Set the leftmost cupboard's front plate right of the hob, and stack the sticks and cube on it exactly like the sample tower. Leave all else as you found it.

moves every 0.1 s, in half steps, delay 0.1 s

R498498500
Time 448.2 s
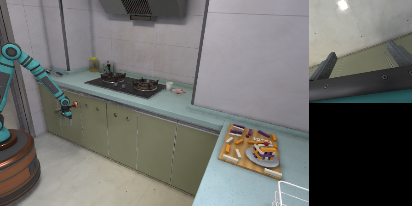C522 R301738656500600500420500560110

B498498502
B491494507
B482488515
B473481522
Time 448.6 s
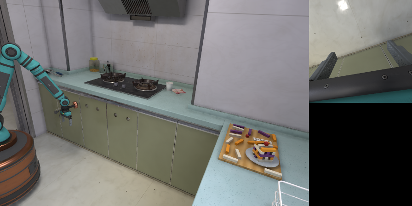C522 R299738655500600500419500558110

B465474529
B457468535
B451464541
B447460545
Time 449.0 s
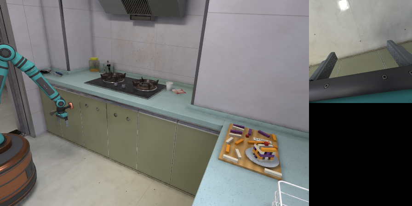C522 R291738646500600500414500551110

B444457548
R500498500 B441455550
B441455550
B442456549
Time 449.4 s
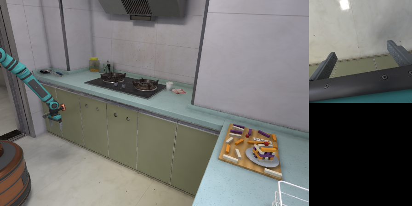C522 R283738634500600500408500540110

B444458547
B448462544
B453466540
B460470534
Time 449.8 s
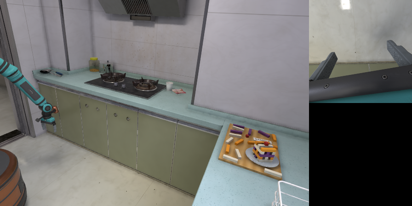C522 R274738618500600500404500527110

B467476528
B476482520
B484489513
hold
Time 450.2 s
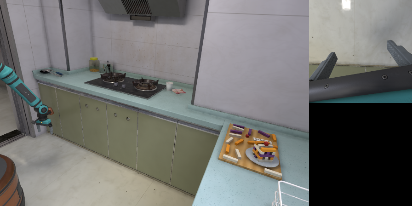C522 R271738611500600500402500521110

hold
hold
hold
hold
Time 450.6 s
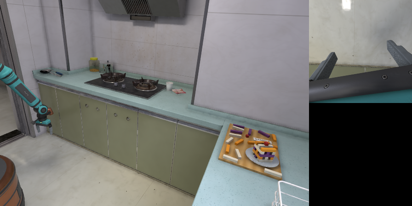C522 R271738611500600500402500520110

R491492519507502497500
R480486543516506493500
R460472588531512487500
R445460627546518482500
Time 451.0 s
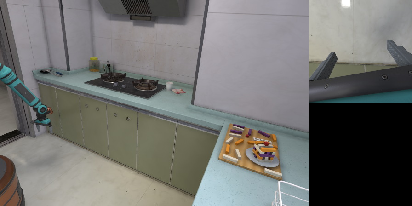C522 R269737616503600506403501523110

R431448661558524482500
R424442678566530485500
R421436687573532490500
R420432689576534497500
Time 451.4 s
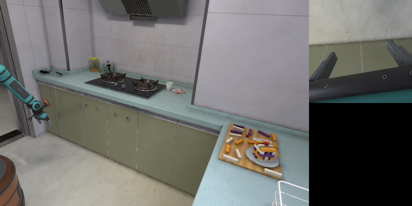C522 R258729643515592536407501538110

R423428687579534504500
R425426686579534510500
R427422686584534517500
R431420687589532524500
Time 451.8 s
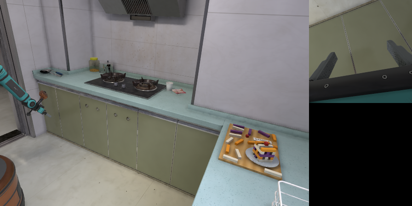C522 R249719668522574563415483550110

R437414686594532531500
R441412685597530537500
R449410678599526540500
R455412667600522542500
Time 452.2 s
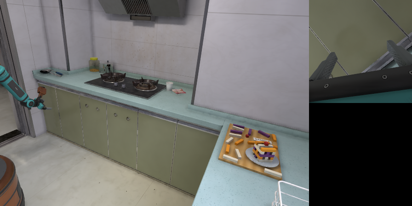C522 R239706698527540588430446546110

R463414654600516542500
R471414641602512542500
R480416628603506540500
R486418617603502538500
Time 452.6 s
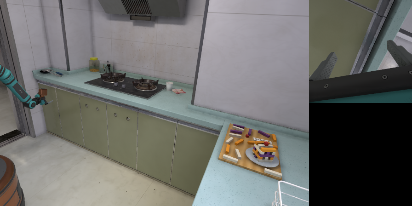C522 R233691725532490594451413508110

R494422605604498534500
R498428591598496531500
R500444569583494523500
R502458547562494515500
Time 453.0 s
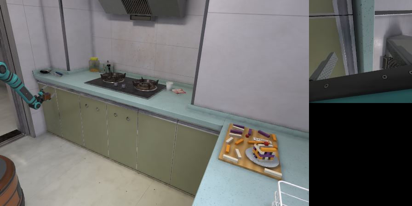C522 R232680741536450579468414460110

R504474525539496509500
R504486511520498503500
hold
hold
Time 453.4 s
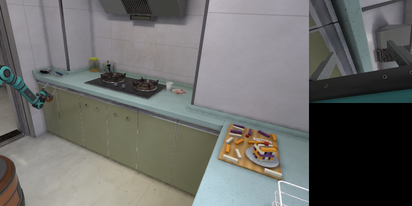C522 R232677744537439570471421446110

hold
hold
hold
R502494498
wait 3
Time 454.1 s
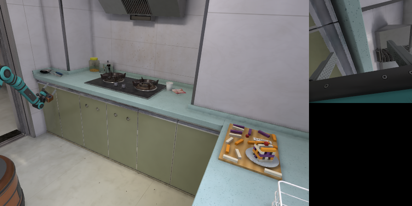C522 R233677744537439570471421446110

hold
R506490503
R514484513
R524472525
R533466534
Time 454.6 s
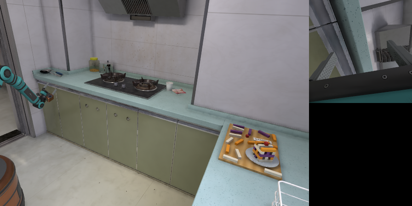C522 R234675746537438570471421446110

R532464538
R528464535
R521470528
R515472521
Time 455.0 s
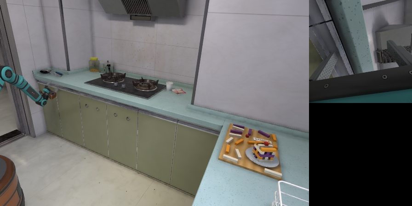C522 R239670752537438570471421446110

R510478514
R505480507
R500486498500498500500
R498490489500494500500
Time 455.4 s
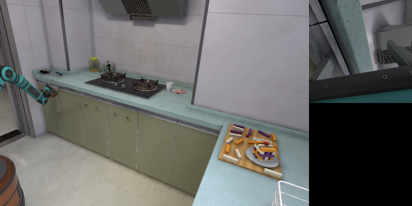C522 R240668754537439570471421446110

R494490479500492500500
R489490468500488502500
R486490453500484502500
R484490442498480502500
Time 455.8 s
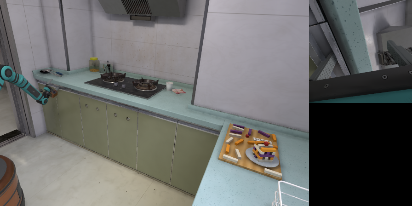C522 R239668750533440573475420445110

R482490428498472500500
R481490413498468500500
R483490398498462502500
R487490388498458502500
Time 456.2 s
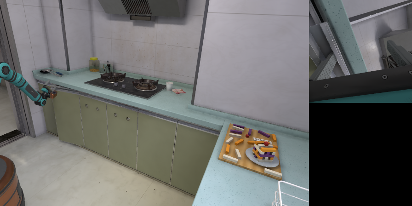C522 R235667738521442579485419444110

R492490383496456501500
R498492382496454499500
R505492381496456499500
R512494382496454499500
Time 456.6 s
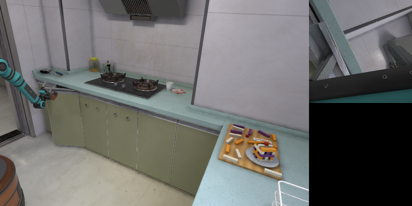C522 R234667720501445583500417445110

R520494384496456499500
R528494387496456499500
R533494394496460497500
R533494404496464497500
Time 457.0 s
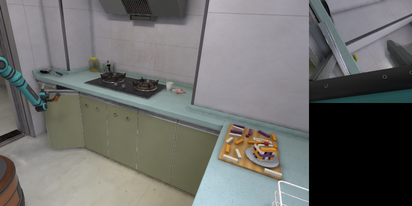C522 R237667702480447583513415449110

R530500424498474498500
R524506443500482498500
R520516455500490498500
R515526458500496500460
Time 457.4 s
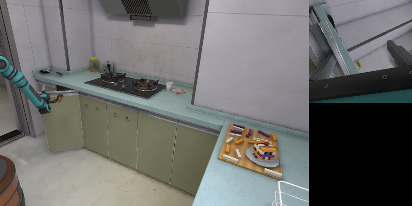C522 R241667693469449580519414452110

R507536448498502500460
R492544442494508501460
R457548446485520504460
R418550455475532504460
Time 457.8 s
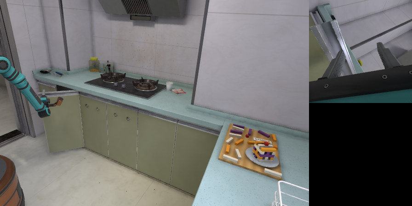C522 R242674684472451582518413454050

R385552474466542506500
R371554492461550505500
R374558513458554507500
R383560530456556507500
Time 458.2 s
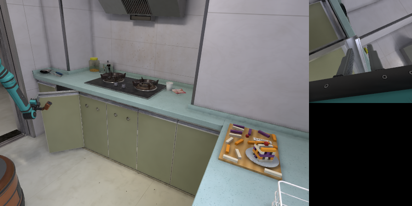C522 R223683682496467594511406468030

R402564552452560508500
R423566570448564509500
R459568582445568511500
R495568584445568511500
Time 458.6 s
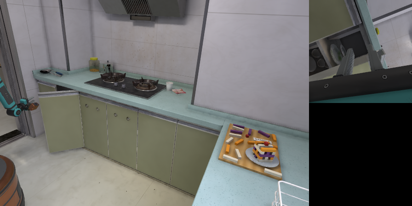C522 R210693692530493595508401490030

R531560577449562511500
R558550563458554511500
R573538545466542508500
R578528530473534505500
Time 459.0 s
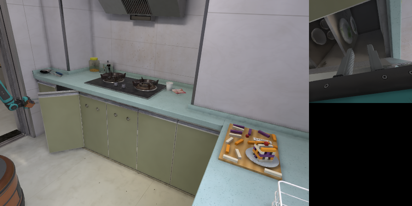C522 R215702702555516582513401510030

R569520512481524505500
R554512493487516504500
R539512472
R530514456
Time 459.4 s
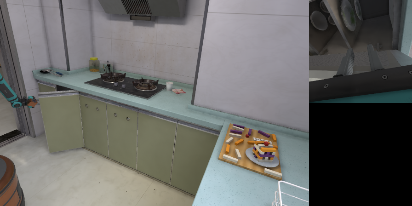C522 R226706704565526571518403519030

R529520438500502500500
R532528422
R540536408
R548542397
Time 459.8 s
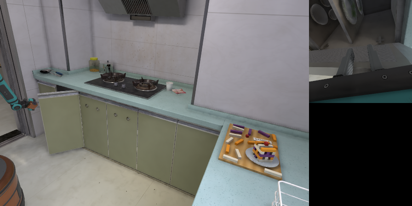C522 R230710693566526571518403519030

R560546391
R566548390
R573550393
R579550396
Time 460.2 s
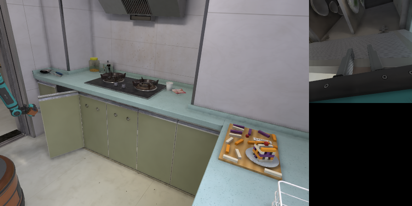C522 R240718676566526571518403519030

R584552403
R587552408
R585550417
R582544427
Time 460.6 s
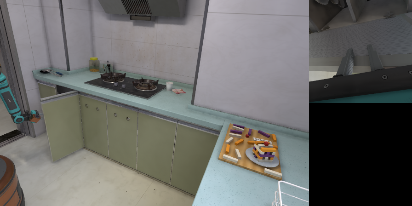C522 R253726661566526571518403519030

R567534445
R549524462
R528512479
hold
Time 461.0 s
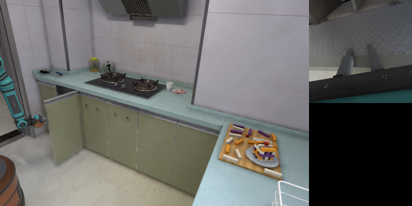C522 R262731654566526571518403519030

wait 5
R498498500
hold
hold
hold
R483498505500500500540
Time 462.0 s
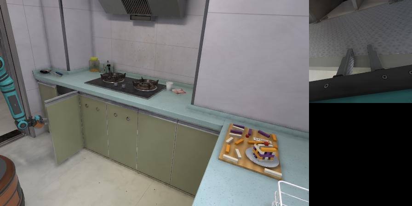C522 R263732653566526571518403519030

R461498514
R423500531500498500500
R394500550500496500500
R375500574500494500500
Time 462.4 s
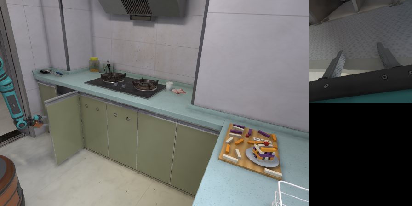C522 R256732656566526571518403519070

R372502593500492500500
R388502619500492500500
R409504636500492500500
R441504652500492500500
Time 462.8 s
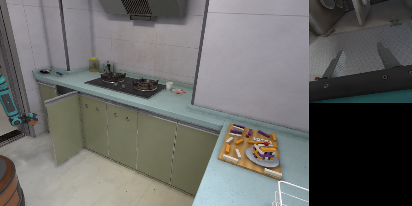C522 R239732669564526573517403520070

R470504661500490500500
R501504667
R525504669500492500500
R546502666500492500500
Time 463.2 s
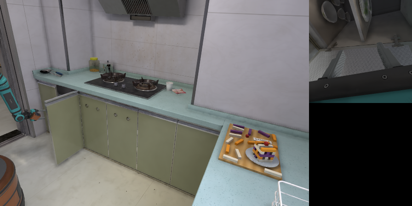C522 R232734697560526575516403521070

R563502663
R576502657502494500500
R583502653502494500500
R588500645502494500500
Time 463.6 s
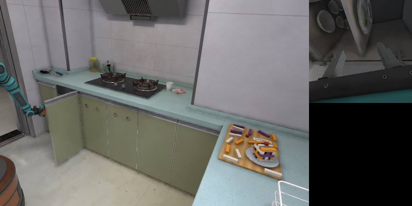C522 R241735723558526577515404521070

R590500637
R588498625500496500500
R584498612500496500500
R575498596
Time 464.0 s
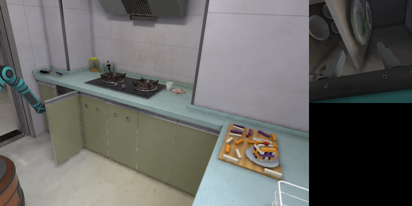C522 R254736745556526579515404522070

R567498583
R557498571502498500500
R551498560
R541498546
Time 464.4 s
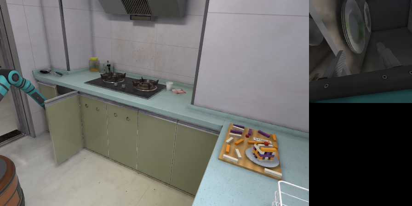C522 R264736758555526579515404522070

R529498531
R515498517
hold
hold
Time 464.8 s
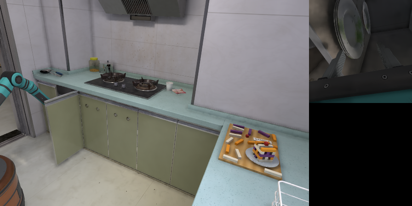C522 R269736763554526580515403521070

hold
R499502504493500505460
R501510508484500509460
R501524516473502518460
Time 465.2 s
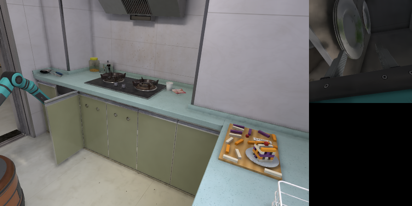C522 R269736764554528579516404523053

R501532520463504524500
R498536522461504526500
R496530522465502526500
R495526517470502523500
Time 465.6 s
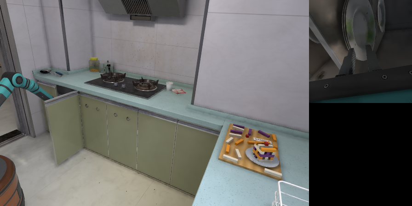C522 R270742767551548571527412539024

R495522515474502520500
R496520513475502518500
R496514510481500515500
R497506506488500510500
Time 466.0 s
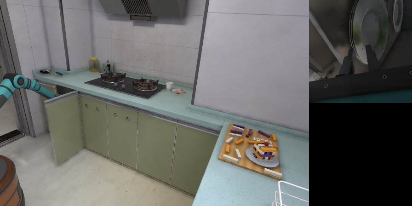C522 R269746770545565561538424552024

hold
hold
R500498498
hold
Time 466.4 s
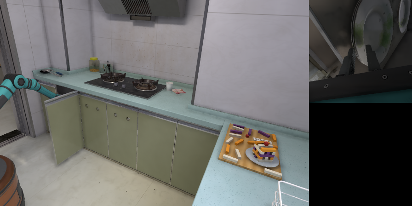C522 R269746771544567560540426554024

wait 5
R502496498
R504496501
R504498503
R503500505
R503502505
